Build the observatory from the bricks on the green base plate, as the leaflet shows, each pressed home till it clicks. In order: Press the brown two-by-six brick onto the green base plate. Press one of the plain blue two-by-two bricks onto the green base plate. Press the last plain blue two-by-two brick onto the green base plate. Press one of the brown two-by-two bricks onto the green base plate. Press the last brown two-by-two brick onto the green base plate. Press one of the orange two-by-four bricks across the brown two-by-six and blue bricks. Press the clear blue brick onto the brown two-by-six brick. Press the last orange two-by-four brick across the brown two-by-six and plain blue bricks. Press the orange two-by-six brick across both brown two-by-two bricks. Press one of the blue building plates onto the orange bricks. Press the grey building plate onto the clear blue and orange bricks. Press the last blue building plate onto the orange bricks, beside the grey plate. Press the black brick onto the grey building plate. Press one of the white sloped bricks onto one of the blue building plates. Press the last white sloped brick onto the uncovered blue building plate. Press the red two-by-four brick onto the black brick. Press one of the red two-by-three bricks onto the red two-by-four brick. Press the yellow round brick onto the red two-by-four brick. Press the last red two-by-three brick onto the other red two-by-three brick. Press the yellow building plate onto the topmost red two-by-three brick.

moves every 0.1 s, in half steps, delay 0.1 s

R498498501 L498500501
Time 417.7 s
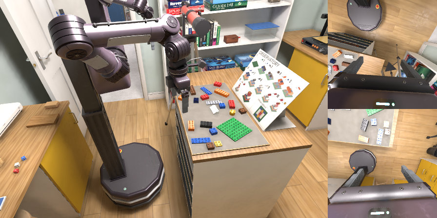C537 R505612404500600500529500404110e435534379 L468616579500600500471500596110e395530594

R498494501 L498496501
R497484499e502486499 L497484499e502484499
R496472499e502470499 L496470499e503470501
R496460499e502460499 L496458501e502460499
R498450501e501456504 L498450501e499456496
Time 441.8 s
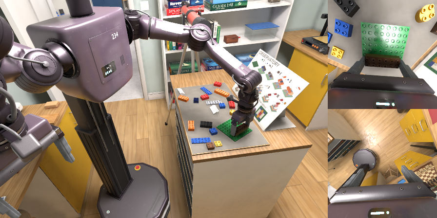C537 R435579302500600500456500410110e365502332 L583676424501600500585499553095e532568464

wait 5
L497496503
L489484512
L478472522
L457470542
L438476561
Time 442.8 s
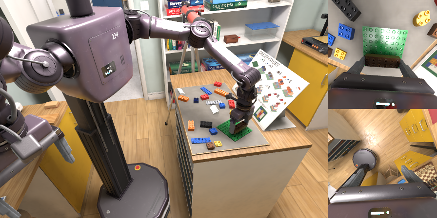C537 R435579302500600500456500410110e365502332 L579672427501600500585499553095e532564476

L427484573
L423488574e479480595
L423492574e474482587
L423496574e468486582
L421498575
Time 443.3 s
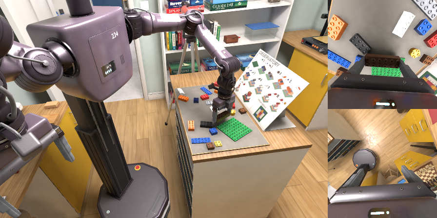C537 R435579302500600500456500410110e366502332 L559668447501600500585499553095e525558503

L423502574
L427516571
L433530564
L454542545
L474546523
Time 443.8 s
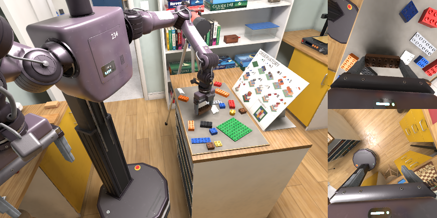C537 R435579303500600500456500410110e366502332 L540673466501600500585499553095e514559520

L490534508
L497516503500500500515
L498504501
hold
hold
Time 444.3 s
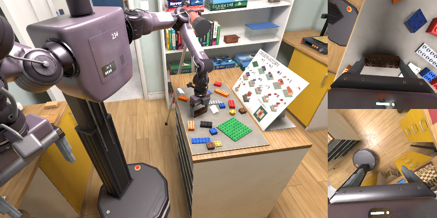C537 R435579302500600500456500410110e366502332 L538679467501600500585500553095e515561519

hold
hold
L498496501
L498480501
L498462501
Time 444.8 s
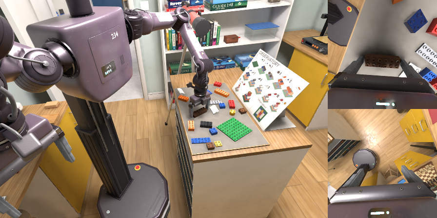C537 R435579302500600500456500410110e366502332 L538679467500600500585500553110e514560520

L499452503
L499454503e493478511
L498472501e499486503
hold
hold
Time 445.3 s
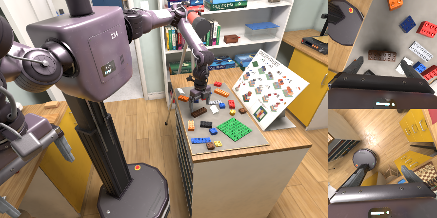C537 R435579302500600500456500410110e366502332 L538669467501600500585500553110e512556523

hold
L498498501
hold
L497498499
hold
hold
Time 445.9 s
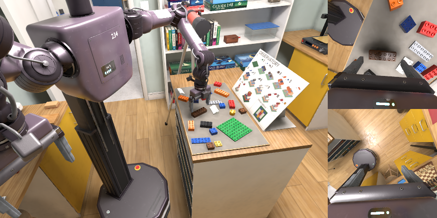C537 R435579302500600500456500410110e366502332 L538669467501600500585500553110e512556522

hold
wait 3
L499508503
L497516503
L497512503
hold
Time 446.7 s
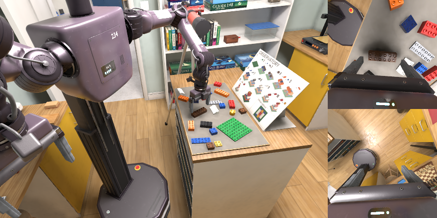C537 R435579302500600500456500410110e366502332 L538671467500600500585500553110e513557522

hold
hold
hold
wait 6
L498508501
L499518503
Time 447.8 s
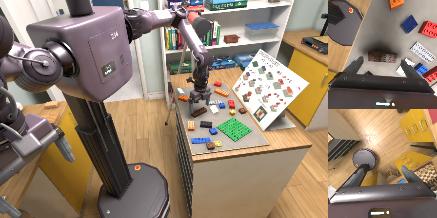C537 R435579302500600500456500410110e366502332 L538672468501600500585500553110e513557522

L499526503
L498530501
L498526501
L498516501
L498508501500500500500
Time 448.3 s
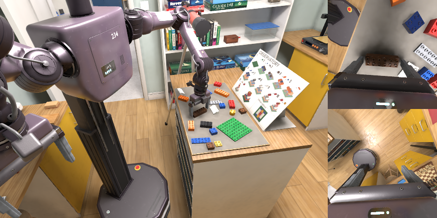C537 R435579302500600500456500410110e366502332 L538679468500600500585500553110e515560519

hold
hold
L498498501500500500471
hold
hold
hold
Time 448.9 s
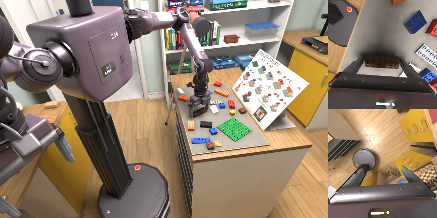C537 R435579302500600500456500410110e366502332 L538680468500600500585500552106e515560519

hold
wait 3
L498496501
L500490500
L505476496
L513464487
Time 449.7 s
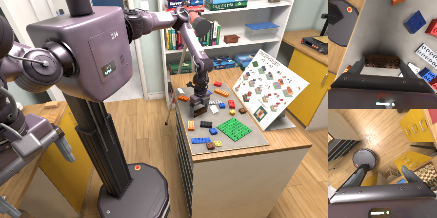C537 R435579302500600500456500410110e366502332 L538678468500600500585500552095e514559520

L531462467
L550466448
L567480434e549502431
L573494427e553502417
L576498424
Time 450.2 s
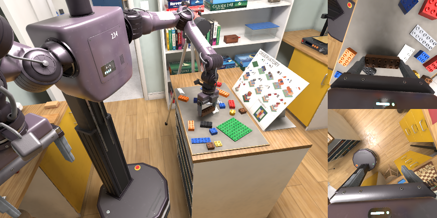C537 R435579302500600500456500410110e366502332 L551671455500600500585500552095e524559506

L575500427
L573502427
L573506427
L570512431
L565514434
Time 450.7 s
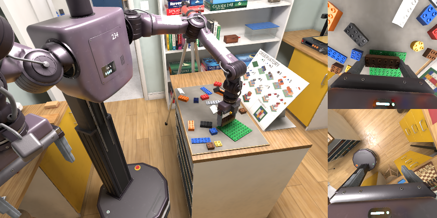C537 R435579302500600500456500410110e366502332 L572672434499600500585500552095e532564479

L548516453
L531518473
L516510491
hold
hold
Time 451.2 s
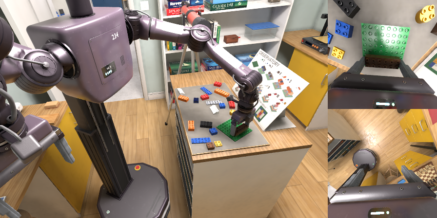C537 R435579302500600500456500410110e365502332 L582676424500600500585500552095e531569465

hold
hold
hold
hold
hold
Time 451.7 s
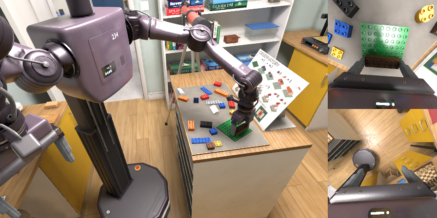C537 R435579302500600500456500410110e366502332 L582676424500600500585500552095e531569465

hold
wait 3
L497498503
hold
hold
hold
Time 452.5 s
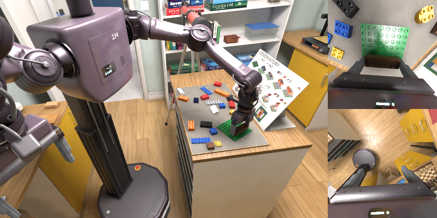C537 R435579302500600500456500410110e365502332 L582676425500600500585500552095e531569465

hold
L497496505
L489484512
L478472522e507472540
L459470541
L440476560
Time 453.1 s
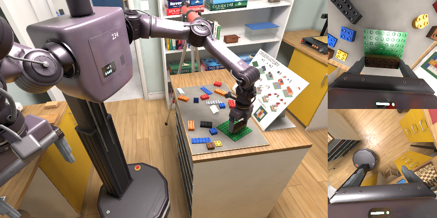C537 R435579302500600500456500410110e365502332 L578671429501600500585499552095e532564476

L428484570
L425488573
L421494575e471484592
L421496573e468486582
L423498572e463490578
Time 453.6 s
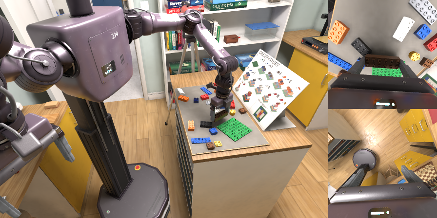C537 R435579302500600500456500410110e366502332 L557669449501600500585500553095e525559503

L423504574e458490575
L427516571
L435528564
L454542545
L475548525
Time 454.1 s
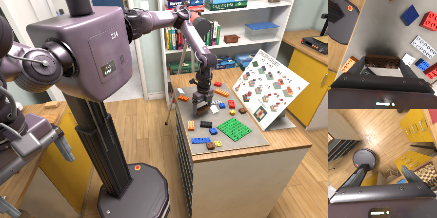C537 R435579303500600500456500410110e366502332 L539675466500600500585500553095e515559519

L489534510
L496516501500500500515
hold
hold
L498500501
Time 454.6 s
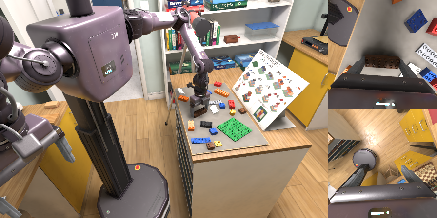C537 R435579302500600500456500410110e366502332 L538680467500600500585500552106e515560519

hold
hold
L498496501
L498480501
L498460501
L498452501
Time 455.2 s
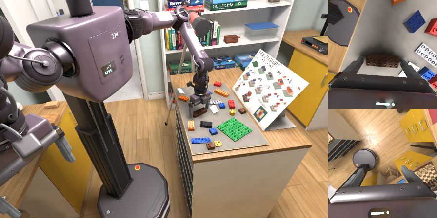C537 R435579302500600500456500410110e366502332 L538675467500600500585500553110e514559520

L498454501
L500472500
L500490500
hold
L498500501
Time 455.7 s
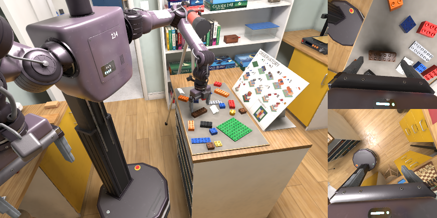C537 R435579302500600500456500410110e366502332 L538669467500600500585500553110e512557523

hold
hold
hold
L497500499
hold
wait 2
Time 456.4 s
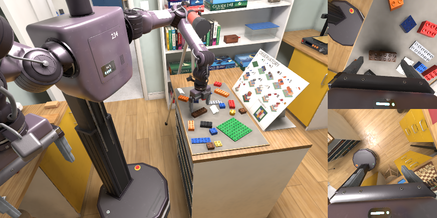C537 R435579302500600500456500410110e366502332 L538669467500600500585500553110e512557522

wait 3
L485508494
L475516489
L480512492
hold
hold
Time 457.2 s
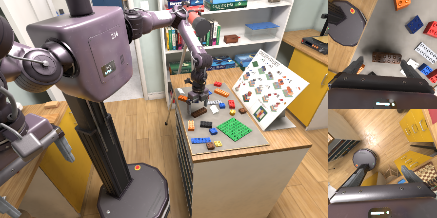C537 R435579302500600500456500410110e366502332 L534672465500600500585500552110e513558521

hold
hold
hold
L500498500
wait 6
L511500509
L524500515
L516498511
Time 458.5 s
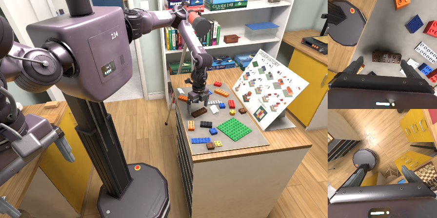C537 R435579302500600500456500410110e366502332 L537672466500600500585500553110e513558522

hold
hold
L498498501
L498500501
L501508502
L501518504
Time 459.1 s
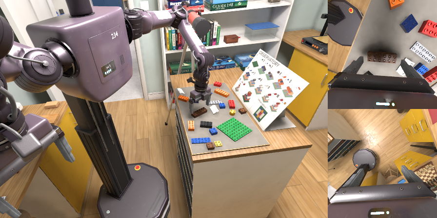C537 R435579302500600500456500410110e366502332 L538672467500600500585500553110e513558521

L499526503e512506485
L498528501e513508483
L500522500e509508489
L498516501e506508492
L498508501e504504494
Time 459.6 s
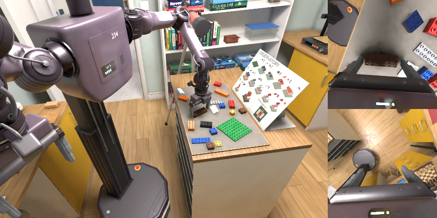C537 R435579302500600500456500410110e366502332 L539679468500600500585500553110e515560519

Le504500494
hold
L498498501500500500471
hold
hold
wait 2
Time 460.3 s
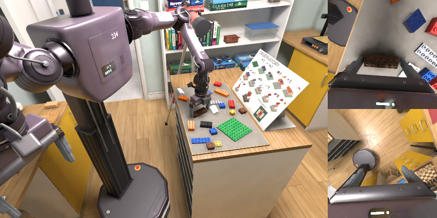C537 R435579302500600500456500410110e366502332 L539680468500600500585500552110e515560518

hold
hold
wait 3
L498496501
L498492501
L503476497
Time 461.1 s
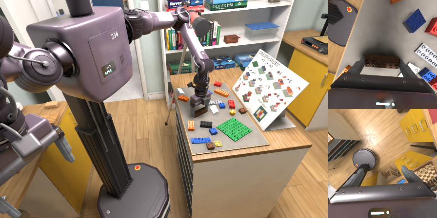C537 R435579302500600500456500410110e366502332 L538679468500600500585500552095e515560519

L509462489
L530460469
L552468447
L566482432
L574494425e551504418
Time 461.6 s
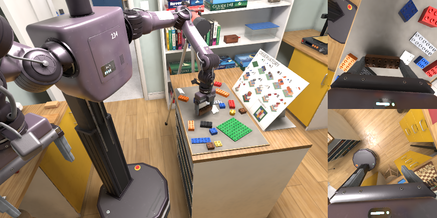C537 R435579303500600500456500410110e366502332 L547671459500600500585500553095e521559511

L574498425
L573498427
L572504425499500498500
L571508428
L570510431
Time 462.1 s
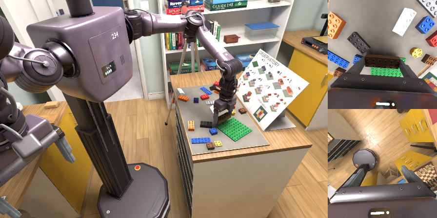C537 R435579302500600500456500410110e366502332 L569672438500600500585500553095e531563485

L565512436
L548516453
L531518473
L514512491
hold
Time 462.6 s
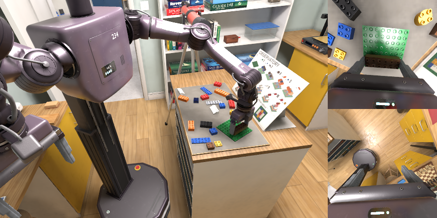C537 R435579302500600500456500410110e365502332 L582676424500600500585500552095e531569464

L499498504
hold
hold
hold
hold
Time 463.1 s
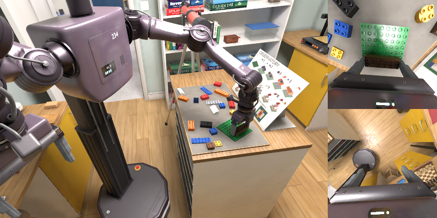C537 R435579302500600500456500410110e365502332 L583676424500600500585500553095e531569464

hold
hold
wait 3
L497498503
hold
hold
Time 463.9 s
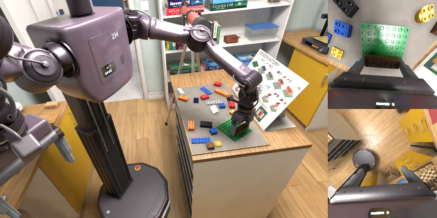C537 R435579302500600500456500410110e365502332 L582676424500600500585500553095e531569465

hold
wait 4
L495494504
L489482510e505482515
L478472522
L458472544
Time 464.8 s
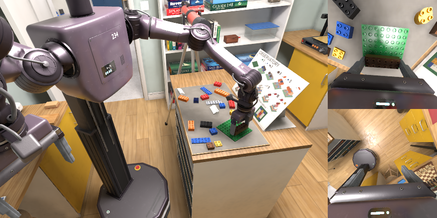C537 R435579302500600500456500410110e365502332 L581674426501600500585500552095e532565470

L438478561
L428482570
L425486573
L423492574e473482589
L423496572e468484582
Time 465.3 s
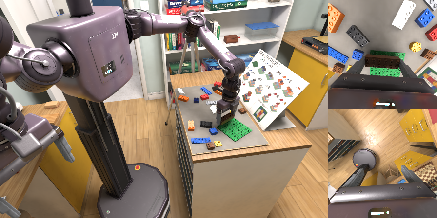C537 R435579302500600500456500410110e365501332 L563669443501600500585499553095e527560499

L423500572e463492578
L423504574e458492575
L425514571
L435528564
L454542545
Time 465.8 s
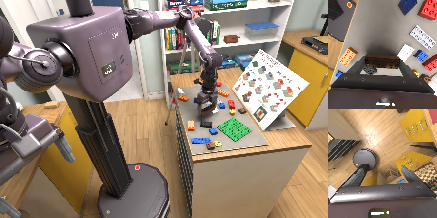C537 R435579302500600500456500410110e366502332 L543671463501600500585500553095e515558518

L474546523
L489534510
L499516503500500500515
L500504500
hold
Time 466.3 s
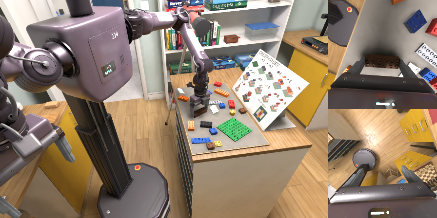C537 R435579302500600500456500410110e366502332 L538679467500600500585500552095e515561519

hold
hold
hold
L498496501
L498480501
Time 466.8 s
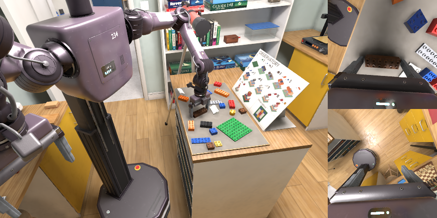C537 R435579302500600500456500410110e366502332 L538679467500600500585500553110e515560519

L498462501
L498452501
L498454501
L498472501
hold
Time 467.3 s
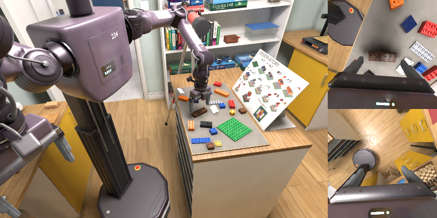C537 R435579302500600500456500410110e366502332 L538669467500600500585500553110e512557523

hold
hold
L498498501
hold
hold
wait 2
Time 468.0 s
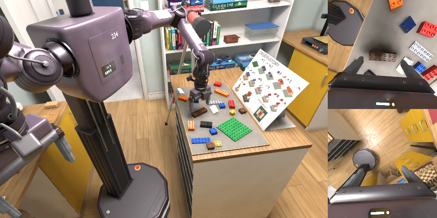C537 R435579302500600500456500410110e366502332 L538669467500600500585500553110e512557523

hold
hold
hold
L497500499
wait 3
L500508500
L502516499
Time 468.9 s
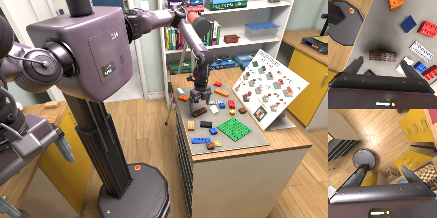C537 R435579302500600500456500410110e366502332 L538670467500600500585500553110e512558522

L500512500
hold
hold
hold
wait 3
L499508503
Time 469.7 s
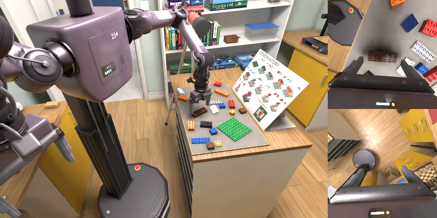C537 R435579302500600500456500410110e366502332 L538672467500600500585500553110e513558522

L499518503
L496526501e511504488
L496530501e513508483
L500524500e510510486
L498516501e506508492
